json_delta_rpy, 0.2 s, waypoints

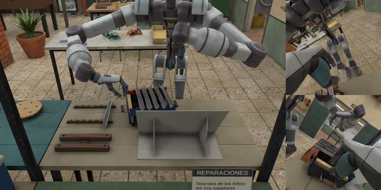R 592 -230 158, -7 39 -92, -26 88 40, 9, tips 22 44 153, 30 73 155, 6 74 155. L 386 85 288, 0 2 -100, 95 31 1, 35, tips 21 -30 153, 30 -86 155, 5 -86 155. Base. Camera 1774 147 892, -84 -17 -52, -19 98 -2

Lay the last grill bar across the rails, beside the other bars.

{"right": {"position": {"x": 7.9, "y": -56.4, "z": -33.3}, "rotation": {"roll": -0.3, "pitch": 1.3, "yaw": -3.1}, "thumb": {"thumb_x": 0.0, "thumb_y": -0.9, "thumb_z": 0.0}, "index": {"index_x": -0.1, "index_y": -0.6, "index_z": -0.2}, "middle": {"middle_x": 0.0, "middle_y": 0.4, "middle_z": -0.5}}, "left": {"position": {"x": 0.3, "y": -0.1, "z": -0.4}, "thumb": {"thumb_x": 0.2, "thumb_y": 0.6, "thumb_z": 0.0}, "index": {"index_x": 0.0, "index_y": -0.1, "index_z": 0.0}, "middle": {"middle_x": 0.0, "middle_y": -0.1, "middle_z": 0.0}}, "base": {"forward": -0.1, "left": 0.1, "turn_left": 0.0}}
